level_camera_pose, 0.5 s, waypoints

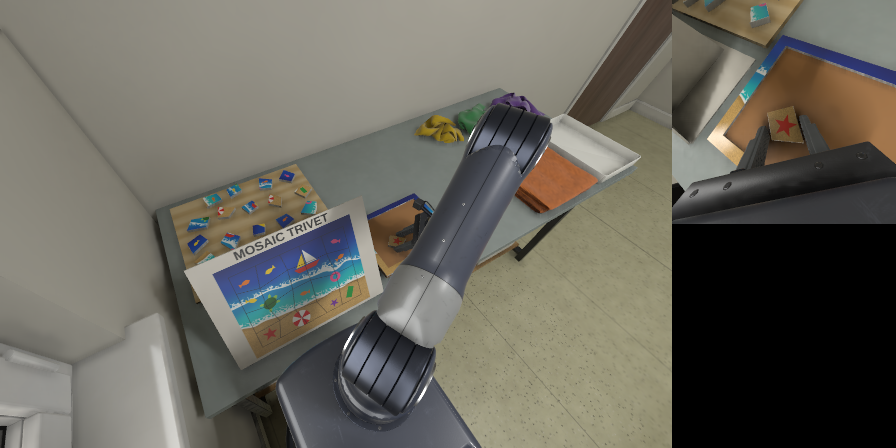R 197 762 510, -61 78 15, 24 0 97, 46. Base. Head -29 53. Camera 1590, 0 80 60, 100 0 0
R549691378439578515524500597046 B500500500 E500500

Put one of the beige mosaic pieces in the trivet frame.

R549688378440578515525500597043
